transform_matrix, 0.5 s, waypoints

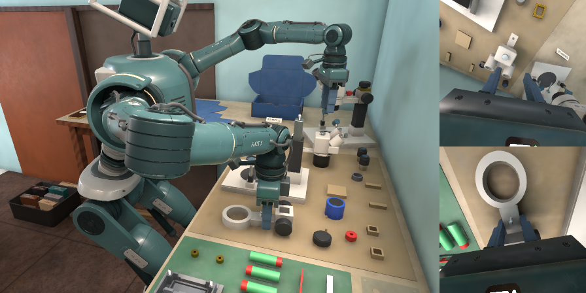R 373 -256 14, 0 0 -100, 11 99 0, 32. L 565 91 191, 0 0 -100, -9 100 0, 48. Base. Camera 325 -852 472, -9 91 -41, 100 10 -1
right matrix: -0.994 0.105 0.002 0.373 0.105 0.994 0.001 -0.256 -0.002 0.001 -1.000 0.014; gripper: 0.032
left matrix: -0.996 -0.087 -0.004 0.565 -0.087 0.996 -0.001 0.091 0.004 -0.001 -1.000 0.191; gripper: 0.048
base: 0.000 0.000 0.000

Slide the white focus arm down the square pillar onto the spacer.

right matrix: -0.993 0.114 -0.002 0.376 0.114 0.993 0.001 -0.247 0.002 0.001 -1.000 0.070; gripper: 0.000
left matrix: -0.996 -0.087 -0.004 0.565 -0.087 0.996 -0.001 0.090 0.005 -0.001 -1.000 0.191
